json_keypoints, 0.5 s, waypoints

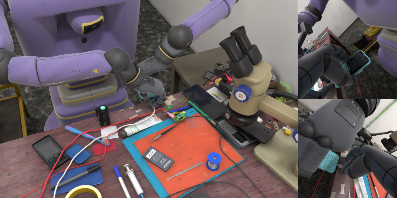R 520 130 776, 0 0 -100, 28 96 -1, 3, tips 16 31 106, 26 49 107, 7 49 107. L 434 136 776, -1 -6 -100, 6 100 -6, 47, tips 17 -10 105, 26 -72 106, 7 -72 106. Camera 1108 -126 1413, -66 28 -70, 38 92 0
{"right": {"points": [520.6, 130.2, 896.4, 516.9, 118.8, 776.5, 523.4, 140.5, 776.4], "thumb": [15.7, 30.6, 105.6], "index": [26.3, 48.8, 106.8], "middle": [7.2, 48.8, 106.8]}, "left": {"points": [435.2, 143.0, 895.6, 435.9, 169.6, 773.9, 431.6, 103.2, 777.6], "thumb": [17.3, -10.0, 105.3], "index": [26.3, -72.2, 106.4], "middle": [7.2, -72.3, 106.4]}}

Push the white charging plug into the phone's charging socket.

{"right": {"points": [512.5, 130.5, 896.0, 509.2, 120.3, 776.0, 514.8, 139.5, 775.9], "thumb": [17.2, 35.6, 104.9], "index": [26.3, 46.1, 106.0], "middle": [7.2, 47.3, 106.1]}, "left": {"points": [435.6, 142.6, 896.6, 435.4, 161.7, 775.3, 432.4, 109.8, 778.3], "thumb": [17.8, -27.7, 103.3], "index": [26.3, -58.7, 104.4], "middle": [7.2, -64.7, 105.4]}}
